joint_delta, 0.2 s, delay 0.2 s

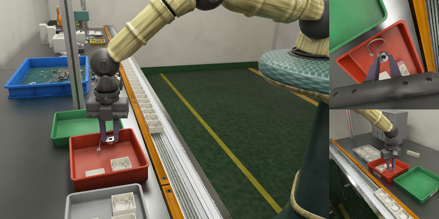R joints -50 73 -10 60 13 48 95, 512 453 64, 1 1 -100, -84 -54 -1, 23. Torso joints 878. Camera 35 962 476, 45 -78 -42, -86 -51 2

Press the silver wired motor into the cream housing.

R500501500499500501501496
